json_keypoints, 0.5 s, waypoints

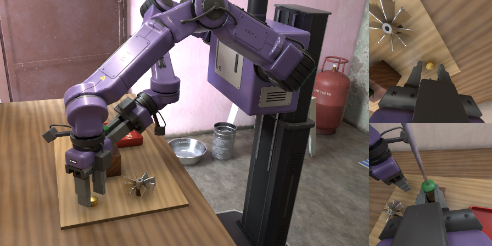R 548 205 98, 82 28 -50, 33 -94 0, 21. L 594 338 35, 0 0 -100, 69 73 0, 42. Base. Camera 633 1028 521, -31 -86 -41, -95 31 5
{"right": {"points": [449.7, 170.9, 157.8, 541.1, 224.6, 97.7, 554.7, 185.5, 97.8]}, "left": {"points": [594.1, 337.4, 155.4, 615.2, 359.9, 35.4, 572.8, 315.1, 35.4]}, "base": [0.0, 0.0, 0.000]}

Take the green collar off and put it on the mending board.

{"right": {"points": [449.6, 170.8, 157.3, 544.5, 214.4, 97.4, 551.1, 195.5, 97.4]}, "left": {"points": [590.4, 322.2, 355.0, 616.9, 338.3, 235.1, 563.6, 307.4, 234.9]}, "base": [0.1, 0.0, 0.000]}
